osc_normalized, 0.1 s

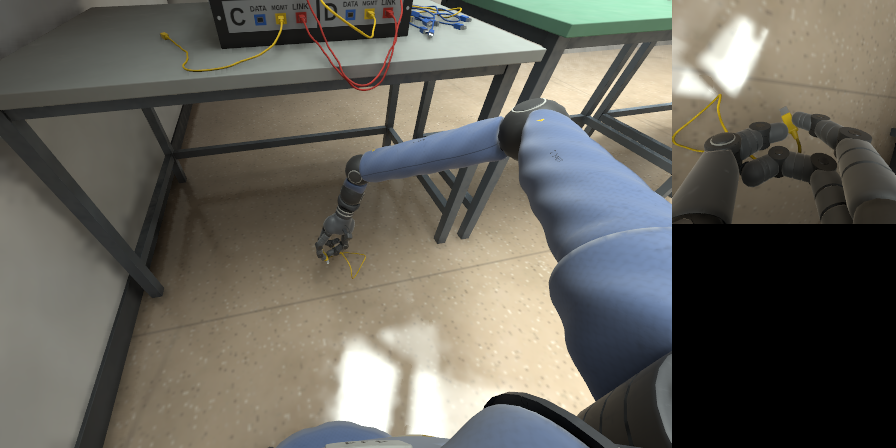R 773 -147 177, -13 35 -93, -2 93 36, 0, tips 0 -6 169, 15 19 177, -15 -25 119. Base. Head -14 46. Camera 133 -23 1021, 67 -16 -73, -24 -97 0

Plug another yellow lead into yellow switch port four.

[-0.001, 0.000, 0.037, -0.001, -0.085, 0.126, 1.00, 0.000, 0.000, 0.000, 0.000, 0.000, 0.000, 0.000, 0.000, 0.000, 0.000, 0.000, 0.000, 0.000, 0.000]
